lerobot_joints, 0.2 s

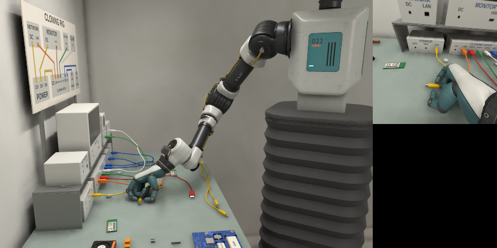R joints -36 39 89 -26 -30 136, 285 -513 -3, 50 14 -86, 28 -96 0, 11, tips 17 28 106, 18 66 108, 7 43 74, -10 40 67, -21 39 60. Torso joints 444. Base. Camera 1030 65 470, -86 -46 -21, -47 88 0
{"j1.pos": -35.5, "j2.pos": 39.5, "j3.pos": 88.7, "j4.pos": -25.7, "j5.pos": -30.1, "j6.pos": 135.8, "grip.pos": 12, "thumb_x.pos": 17.5, "thumb_y.pos": 28.3, "thumb_z.pos": 106.4, "index_x.pos": 17.6, "index_y.pos": 65.7, "index_z.pos": 107.7, "middle_x.pos": 6.6, "middle_y.pos": 43.5, "middle_z.pos": 73.8, "ring_x.pos": -10.5, "ring_y.pos": 40.0, "ring_z.pos": 66.6, "little_x.pos": -21.2, "little_y.pos": 38.6, "little_z.pos": 59.7, "t1.pos": 443.9, "forward.pos": 0.0, "left.pos": 0.0, "turn_left.pos": 0.0}

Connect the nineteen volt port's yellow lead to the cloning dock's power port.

{"j1.pos": -35.8, "j2.pos": 40.5, "j3.pos": 87.1, "j4.pos": -26.5, "j5.pos": -26.2, "j6.pos": 135.7, "grip.pos": 4, "thumb_x.pos": 17.5, "thumb_y.pos": 33.2, "thumb_z.pos": 106.4, "index_x.pos": 17.6, "index_y.pos": 60.8, "index_z.pos": 107.7, "middle_x.pos": 6.6, "middle_y.pos": 43.5, "middle_z.pos": 74.0, "ring_x.pos": -10.6, "ring_y.pos": 40.2, "ring_z.pos": 66.8, "little_x.pos": -21.2, "little_y.pos": 39.1, "little_z.pos": 59.2, "t1.pos": 443.8, "forward.pos": 0.1, "left.pos": 0.0, "turn_left.pos": 0.0}
